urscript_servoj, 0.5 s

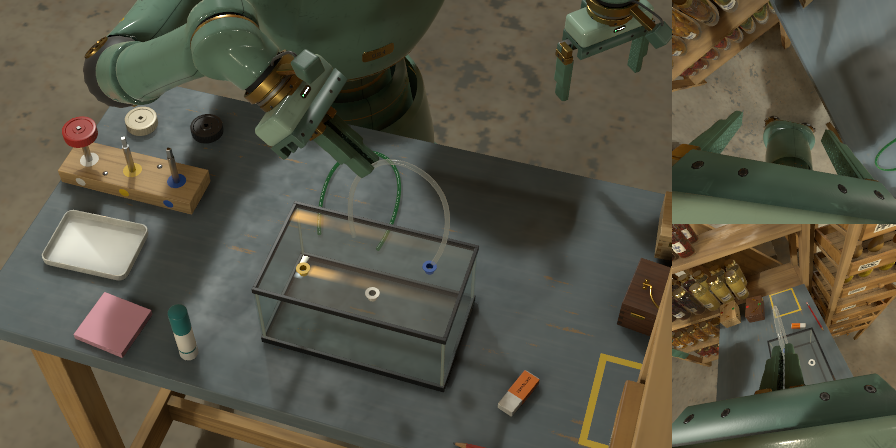R joints 110 48 -52 81 120 -96 23, 679 -265 297, 59 49 -64, 64 -77 0, 5. L joints 117 36 -83 97 144 -126 108, 547 163 124, 0 0 -100, 0 -100 0, 110. Torso joints 167. Camera 1459 -608 1245, -59 23 -78, 42 90 -6
servoj([1.9208, 0.8445, -0.9152, 1.4167, 2.0979, -1.6682, 0.3943]) # right
rq_move(244) # right
servoj([2.0430, 0.6222, -1.4535, 1.6944, 2.5186, -2.2065, 1.8782]) # left
rq_move(0) # left
set_torso([0.167])

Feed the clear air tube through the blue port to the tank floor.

rq_move(255) # right
